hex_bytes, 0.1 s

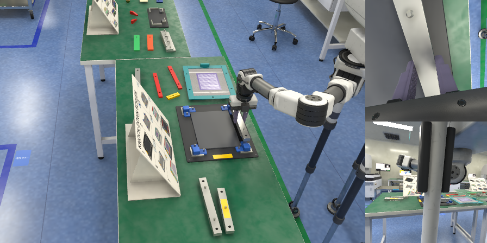R 297 1049 1241, 0 100 0, 99 0 14, 27. Base. Camera 1905, 3 65 76, 100 -5 0

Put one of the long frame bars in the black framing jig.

7FE7F981E801807811E05800800800
